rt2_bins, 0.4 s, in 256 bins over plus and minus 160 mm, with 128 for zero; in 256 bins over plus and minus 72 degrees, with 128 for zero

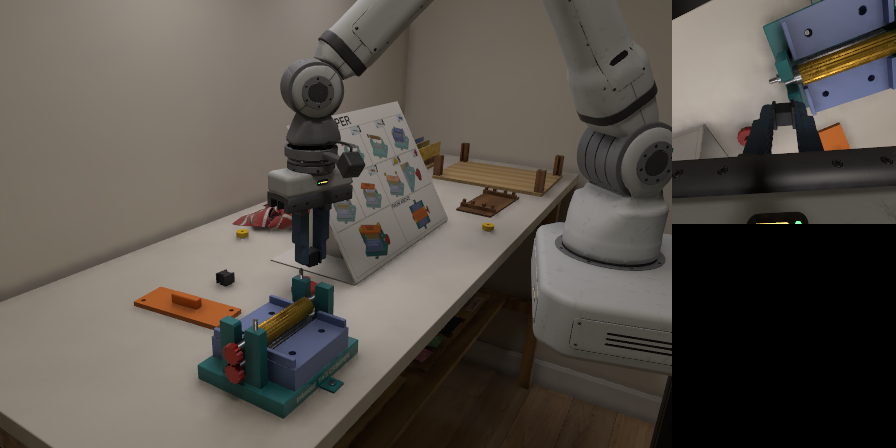R 483 271 133, 0 0 -100, 52 86 0, 21. Base. Camera 237 951 437, 28 -90 -34, -95 -30 2

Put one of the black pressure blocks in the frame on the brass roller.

0 121 140 127 129 128 151 255 128 128 128
